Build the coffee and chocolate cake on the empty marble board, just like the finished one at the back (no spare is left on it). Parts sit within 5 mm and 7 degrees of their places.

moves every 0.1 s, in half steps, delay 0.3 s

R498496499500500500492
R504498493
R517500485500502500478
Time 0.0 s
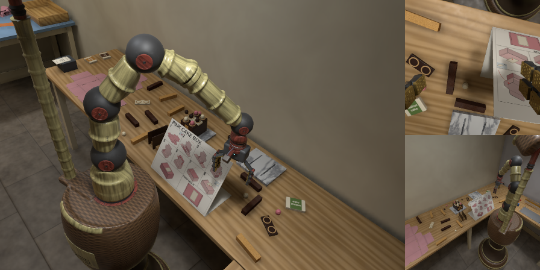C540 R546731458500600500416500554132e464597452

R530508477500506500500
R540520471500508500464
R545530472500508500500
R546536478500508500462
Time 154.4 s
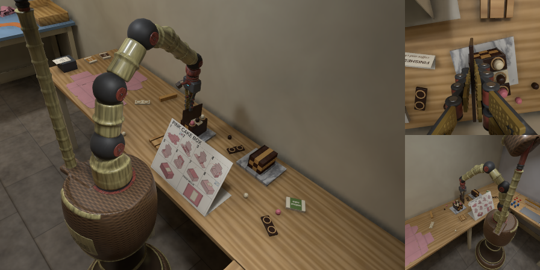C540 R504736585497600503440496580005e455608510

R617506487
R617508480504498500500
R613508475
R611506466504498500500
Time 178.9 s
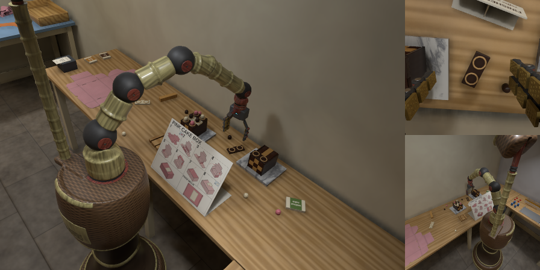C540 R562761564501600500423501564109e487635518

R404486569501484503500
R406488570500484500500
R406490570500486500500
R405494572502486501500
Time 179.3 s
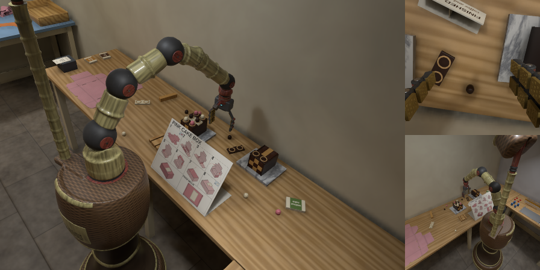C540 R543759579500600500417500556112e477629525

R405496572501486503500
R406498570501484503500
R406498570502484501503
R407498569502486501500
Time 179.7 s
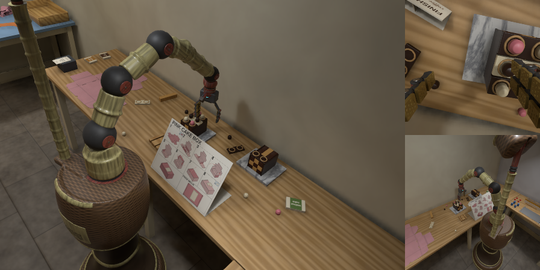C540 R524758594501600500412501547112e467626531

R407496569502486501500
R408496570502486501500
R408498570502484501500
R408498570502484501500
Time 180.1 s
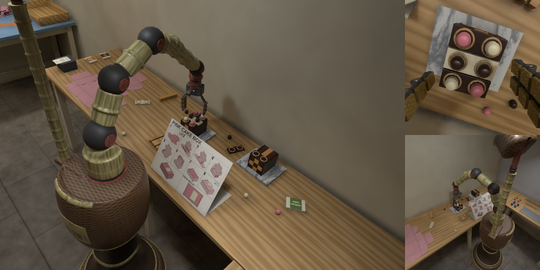C540 R505758609501600500408501538113e458626538

R407502569501484503500
R409506568502486501500
R411520566500486500500
R413530566502486501503
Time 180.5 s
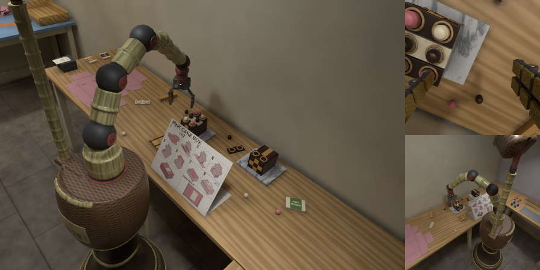C540 R487758624501600500404501528115e449627546

R413536566502486501500
R414536564502486501500
R413536563502486501500
R413536563502486501503
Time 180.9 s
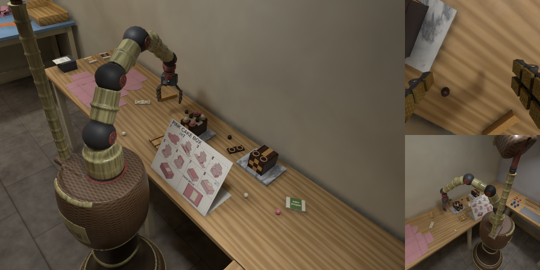C540 R468763638501600499402501518115e440633555

R414536564502486501503
R414536564502486501503
R414538564502486501500
R414536564502486501500
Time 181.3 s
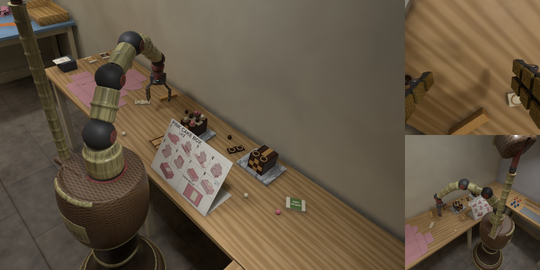C540 R453770650501600499400501509115e432642564

R417536563502486501500
R422532560502488501500
R437526548503490502500
R454516532503492502500
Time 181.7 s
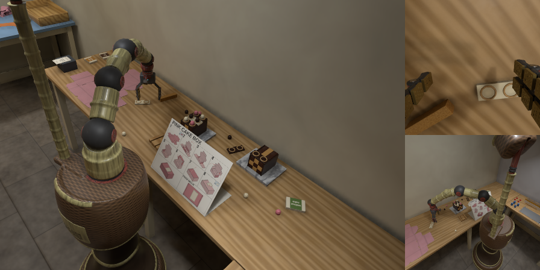C540 R433779666501600499400501498118e423655574

R477506514
R493498503
hold
hold
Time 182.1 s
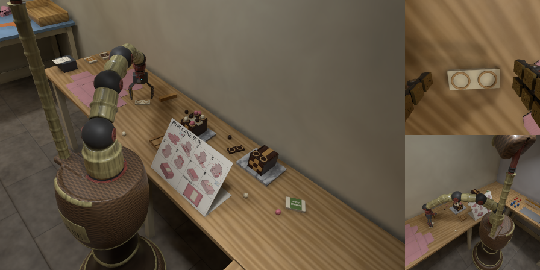C540 R421785675500600499400500492118e417668580

hold
hold
hold
R503494495
hold
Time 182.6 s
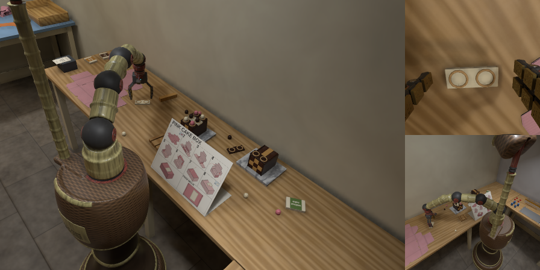C540 R421785675500600500400500492118e416669580

hold
hold
R499512513
R498528529
R497548531
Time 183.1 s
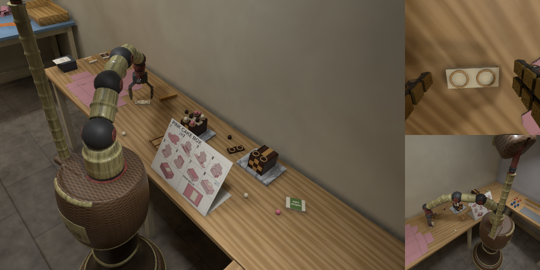C540 R421785675500600500400500492118e416669580

R497554527
R500548512501498498500
R500532500
R500512496503500499500
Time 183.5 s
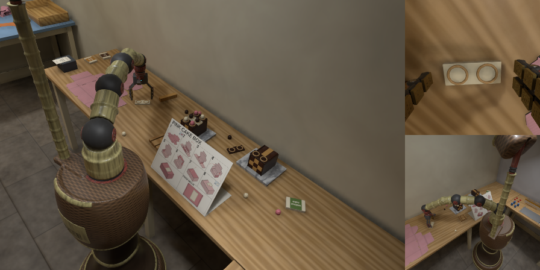C540 R421791680500600499400500492118e416679583

hold
hold
R500496496500500500480
hold
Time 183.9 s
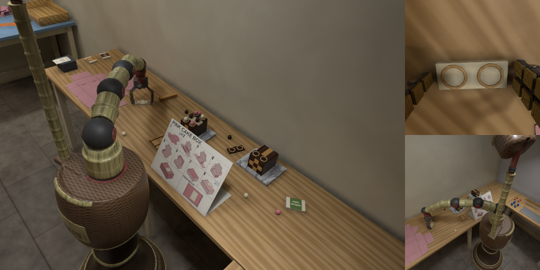C540 R420799682500600499400500491118e416688585

hold
hold
hold
hold
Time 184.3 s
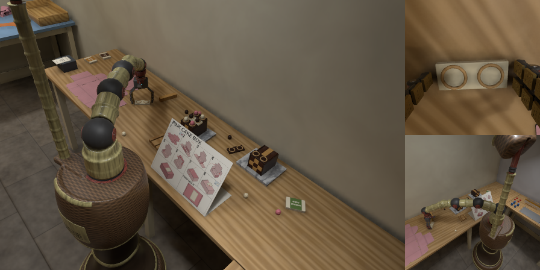C540 R421799682500600500400500491118e416688585

hold
hold
hold
R500496496502500501494
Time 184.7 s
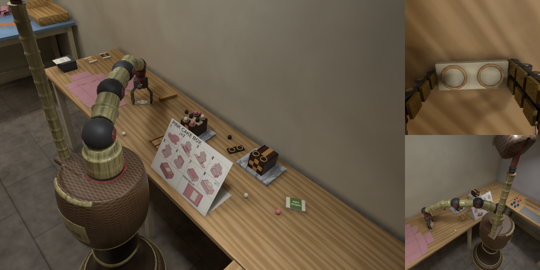C540 R420799682500600500400500491102e416688585

hold
hold
hold
hold
hold
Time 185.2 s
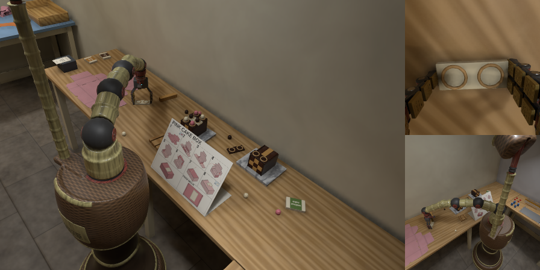C540 R421799682500600500400500491101e416688585

hold
R503472492
R507446488
R530424474500504500500
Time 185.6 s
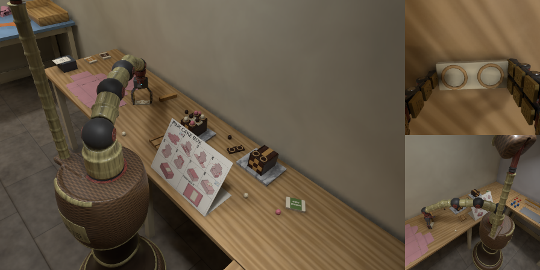C540 R420799682500600500400500491101e416688585

R554428452500508500500
R575438434500512500500
R582444431500512500500
R584450430497512501500
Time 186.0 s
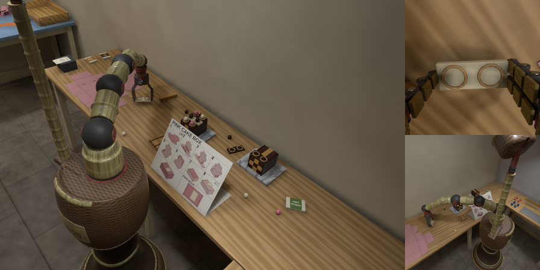C540 R424789679500600500400500493101e417678583

R583454432497512501500
R582454431498512499500
R583452429498512499500
R583450429498512499500
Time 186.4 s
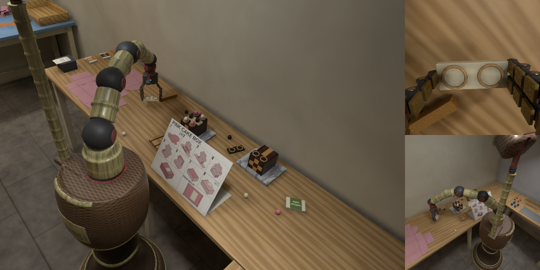C540 R440779666500600501400500501101e426659575

R584450430498512499500
R584452430498512499500
R584452430498512499500
R584452430497514501500
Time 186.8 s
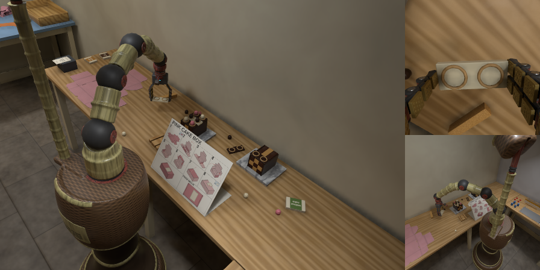C540 R457770652500600501400500510101e434645566

R584452430497514501500
R584460430498512499500
R587470430500512500500
R589480426500512500500
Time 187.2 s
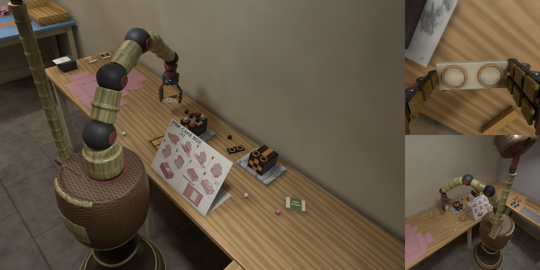C540 R474761638500600500402500519101e441635557

R590488425498514499500
R589496424498514499500
R589496426498514499500
R589496426500512500500
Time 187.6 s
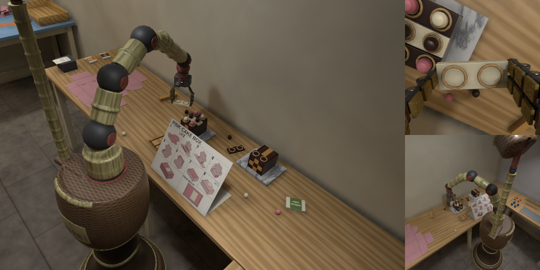C540 R492756624500600501404499527101e449629547

R590496425500512500500
R590496425499514497500
R592496426499514497500
R589496426498514499500
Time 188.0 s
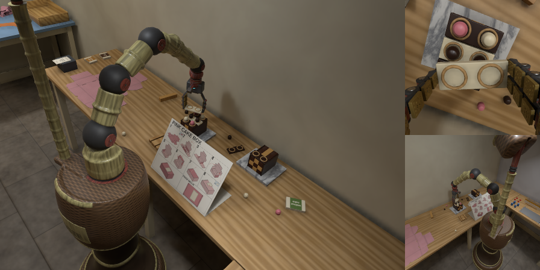C540 R508757611499600500406499535101e458627540

R589496426500514500500
R589498426500512500500
R589502426499512497500
R588506425499512497500
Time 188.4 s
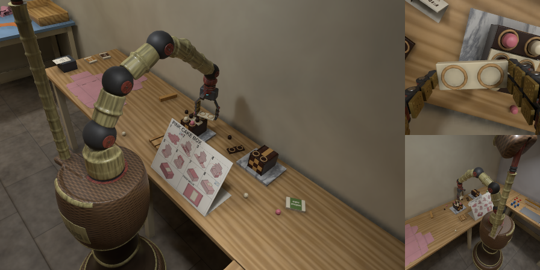C540 R528756595499600500411499545101e467627533

R587506427499514497500
R587508427498514499500
R588508428498514499500
R588508428500512500500
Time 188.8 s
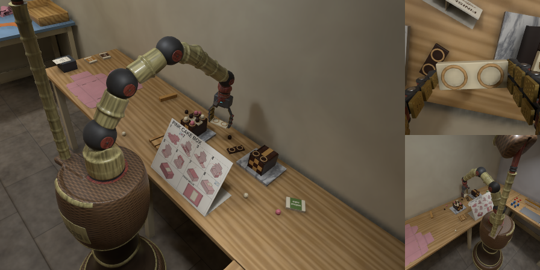C540 R545757582500600500414500551101e476630526

R587508427501512498500
R587508427499514497500
R585506429499514497500
R585506429499514497500
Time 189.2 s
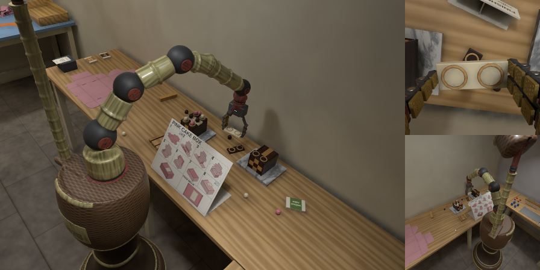C540 R565760565499600500420499560101e487635520

R585508429499512497500
R585508429498512499500
R582510434498512499500
R569518451499510497500
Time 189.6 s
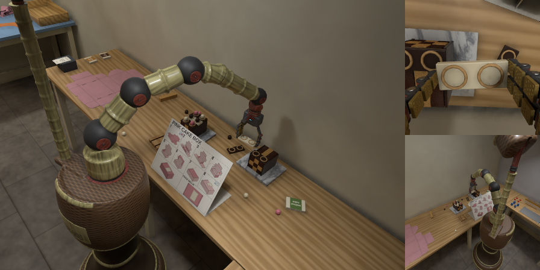C540 R581762552500600500425499567101e497642514

R551524471499508497500
R528520489
R513508499
R501500503501500498500
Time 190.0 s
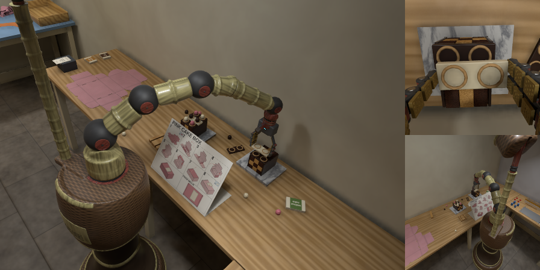C540 R599766539499600500431500573101e507654508

hold
hold
R497496498
hold
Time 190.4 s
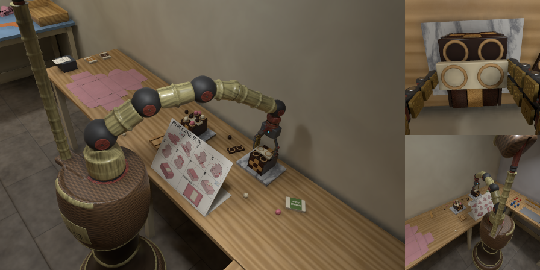C540 R603769538500600500432500574101e509659507

hold
hold
R492496502
hold
hold
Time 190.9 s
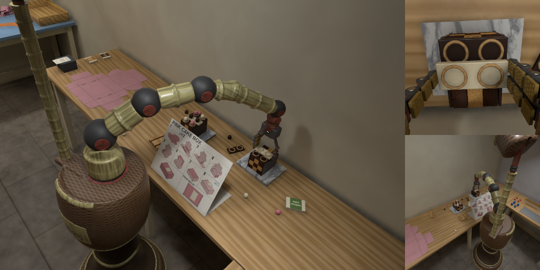C540 R603769538500600500432500574101e510659507

hold
R508498510
R517502518
R514510516
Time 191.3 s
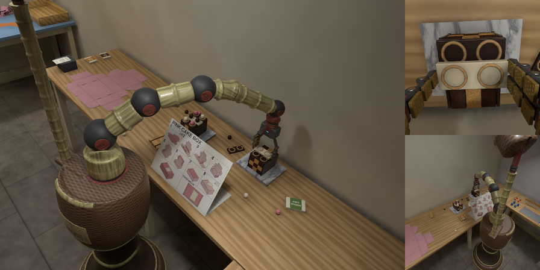C540 R602769539500600500432500574101e509659507

R503518507
R494516498
R492512495501500498510
R495504497501500498508
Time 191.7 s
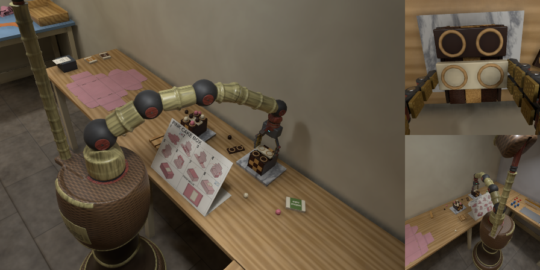C540 R605770541499600500433500574101e511664509

R497500498
hold
hold
hold
